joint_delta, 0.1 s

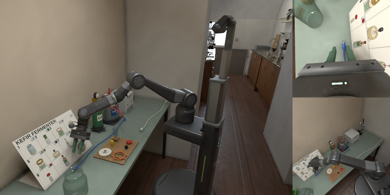R joints -60 72 37 30 53 -60, 427 697 898, -17 50 -85, 96 27 -4, 32. Torso joints 525. Base. Camera -429 1208 1593, 54 -76 -36, -82 -58 1

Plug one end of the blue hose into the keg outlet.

R491549452502493475500 B500500500
